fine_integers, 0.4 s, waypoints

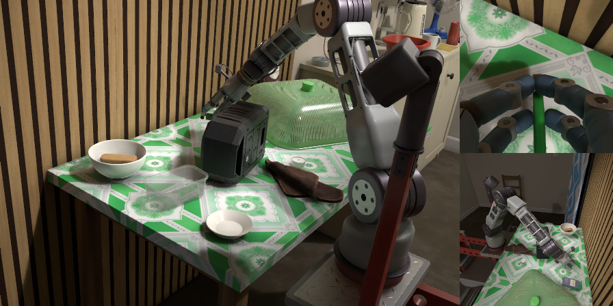R 973 -205 816, 54 29 -79, 48 -88 1, 0, tips 18 -7 146, 18 6 146, -18 13 147, -18 -10 147. Base. Camera 41 1013 1413, 51 -74 -43, -80 -60 8
97307,-20479,81621,-27425,-7051,-9467,0,1842,-740,14600,1842,552,14597,-1842,1344,14694,-1842,-976,14698,0,0,0

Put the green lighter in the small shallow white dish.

92561,-7448,90970,-25201,-11031,-8601,0,1842,-501,14549,1842,159,14409,-1842,666,14474,-1842,-297,14420,-1,-10,-1
